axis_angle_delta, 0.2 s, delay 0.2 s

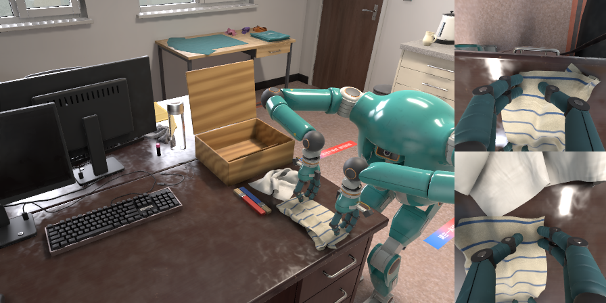R 447 -87 18, 0 0 -100, -100 -2 0, 23, tips 0 -21 145, 12 19 146, -12 19 147. L 471 103 20, 0 0 -100, 100 0 0, 24, tips 0 21 146, 12 -20 147, -12 -20 146. Base. Camera 1256 599 810, -48 -72 -51, -83 55 1

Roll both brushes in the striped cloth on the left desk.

right position: 0.0 0.0 -0.4; gripper: 2.4; thumb: 0.0 0.0 0.0; index: 0.0 0.0 0.0; middle: 0.0 0.1 0.1
left position: 0.0 0.1 -0.5; thumb: 0.0 -0.1 0.0; index: 0.0 0.0 0.0; middle: 0.0 0.0 0.0
